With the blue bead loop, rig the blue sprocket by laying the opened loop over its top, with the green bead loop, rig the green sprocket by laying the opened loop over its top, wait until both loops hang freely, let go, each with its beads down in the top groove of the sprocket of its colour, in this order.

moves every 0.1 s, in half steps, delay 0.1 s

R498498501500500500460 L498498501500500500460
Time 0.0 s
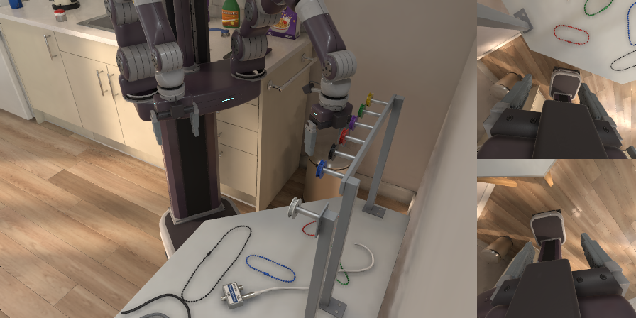C537 R456642464500600500408500460094e430534504 L558642451501600500408501460094e531551506

R502502499500498500460 L495500507500496500460
R505506493500498500460 L490504513500490500460
R510512487500496500460 L484508521500482500468
R513518478500492500468e521508466 L475512529500472500500
R518522472500490500500e526512459 L470516536500466500500
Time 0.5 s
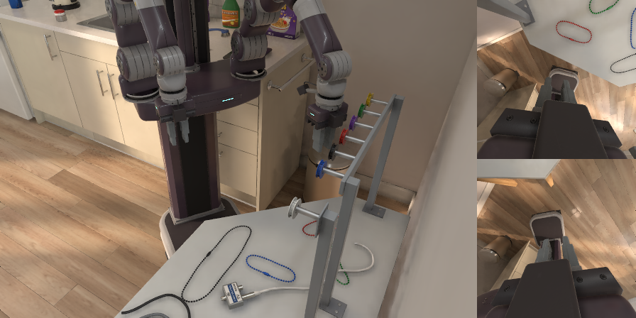C537 R458644462500600501410500457022e432535501 L555644455501600500413501451021e530550507

R521528466499488498500e528518455 L470518539500464500500
R524532461499486498500e531524453 L468518540500464500500
R525534458497486500500e529528451 L468518540500464500500
R525534458497486500500e531532453 L468518540501462502500
R526534459500486500500e530532456 L468516540501462502500
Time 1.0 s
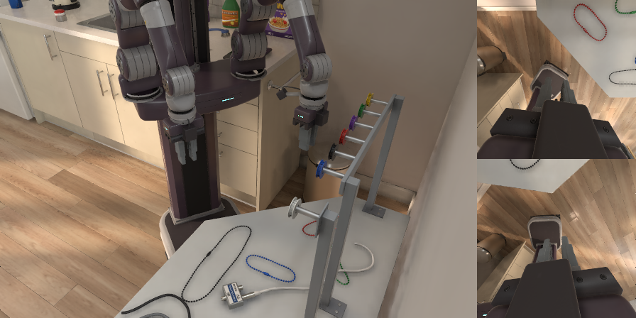C537 R464653451500600500415500447022e440540489 L547650465501600500435500424021e527545512

R526532459500486500500e528532455 L467518541501464502500
R525532458497486500500 L468518540500464500500
R521528463497488500500 L470516539500464500500
R516522473499490498500 L470516536500466500500
R512516480499492498500 L475512529501474502500
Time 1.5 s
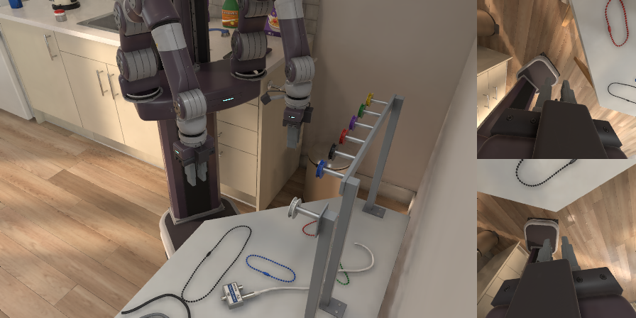C537 R471662440499600501423500437022e447549477 L539655475501600500465500406021e523543515

R508510485 L483508523501482502500
R505504493497498500500 L490504513500488500500
R503500497 L495500507
hold
hold
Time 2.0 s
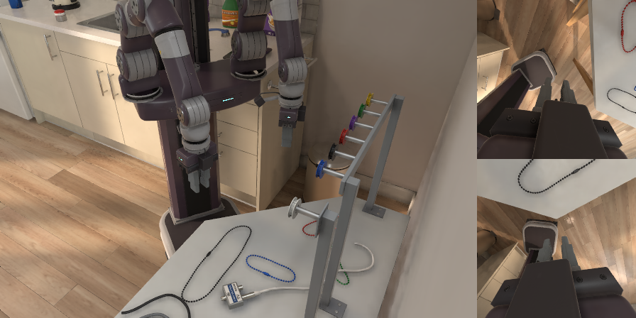C537 R473664437500600500425499434022e449552474 L535657479500600500478500402021e522542517

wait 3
R498498504
hold
R497496503
hold
R498498501
